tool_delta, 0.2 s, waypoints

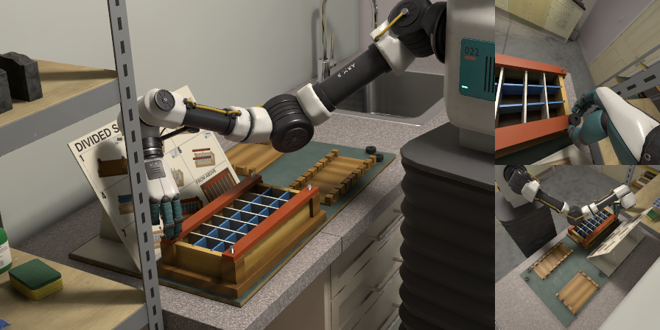R -192 704 1367, 0 100 0, 33 0 -94, 24, tips 15 27 124, 23 66 125, 6 66 126, -10 40 66, -21 39 60. Base. Camera 815, -2 39 92, 100 6 0

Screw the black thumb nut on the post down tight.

R500500499500500487495t500499500i500495500m500494500r500500500l500500500 B500500500
